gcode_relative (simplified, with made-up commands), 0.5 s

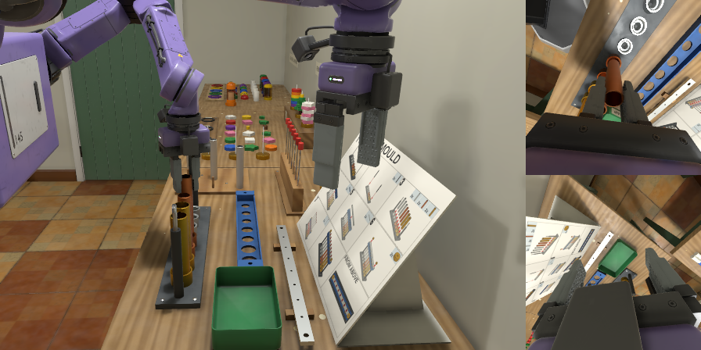R 602 -349 329, 0 0 -100, -77 -64 0, 94. L 402 34 159, -1 0 -100, 96 27 -1, 26. Base. Camera 408 -809 498, 17 92 -35, 98 -18 2

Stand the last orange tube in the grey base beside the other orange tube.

T2 G91 G1 X-0.7 Y-0.7 Z-11.8 A0.0 B0.0 C0.0 S15.0
